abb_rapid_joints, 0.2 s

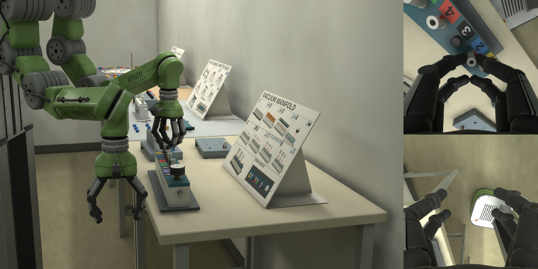R joints 43 -26 77 46 139 120 -99, 367 -462 934, 0 0 -100, -96 -27 0, 68, tips 18 -42 146, 18 42 146, -18 42 146, -18 -42 147. L joints -23 -15 44 84 117 152 111, 417 53 963, -1 0 -100, -88 47 0, 9, tips 19 13 147, 18 -12 147, -18 -9 144, -18 7 144. Torso joints 826. Base. Camera 634 -1548 1384, -7 97 -23, 100 7 0
T_ROB_R: MoveAbsJ [42.6,-25.6,76.9,46.0,138.9,120.0,-99.2], vmax, fine, tool0;
T_ROB_R: g_MoveTo 67.7;
T_ROB_R: Set_thumb [18.4,-42.1,146.4];
T_ROB_R: Set_index [18.4,41.6,146.3];
T_ROB_R: Set_middle [-18.4,42.0,146.2];
T_ROB_R: Set_ring [-18.4,-41.7,146.6];
T_ROB_L: MoveAbsJ [-23.0,-14.5,44.4,84.5,116.7,152.2,111.1], vmax, fine, tool0;
T_ROB_L: g_MoveTo 9.0;
T_ROB_L: Set_thumb [18.7,13.0,146.5];
T_ROB_L: Set_index [18.4,-12.0,147.1];
T_ROB_L: Set_middle [-18.4,-8.9,144.4];
T_ROB_L: Set_ring [-18.4,6.6,144.4];
Set_torso [826.2];
Set_base [0.0,0.0,0.0];

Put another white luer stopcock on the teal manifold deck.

T_ROB_R: g_MoveTo 68.2;
T_ROB_R: Set_thumb [18.4,-42.3,146.4];
T_ROB_R: Set_index [18.4,42.4,146.3];
T_ROB_R: Set_middle [-18.4,42.3,146.2];
T_ROB_R: Set_ring [-18.4,-42.4,146.6];
T_ROB_L: MoveAbsJ [-23.0,-14.6,44.3,84.6,116.7,152.1,111.2], vmax, fine, tool0;
T_ROB_L: g_MoveTo 0.0;
T_ROB_L: Set_thumb [18.7,8.7,144.6];
T_ROB_L: Set_index [18.4,-7.0,145.2];
T_ROB_L: Set_middle [-18.4,-8.8,144.3];
T_ROB_L: Set_ring [-18.4,6.3,144.0];
Set_base [-0.1,0.0,0.0];
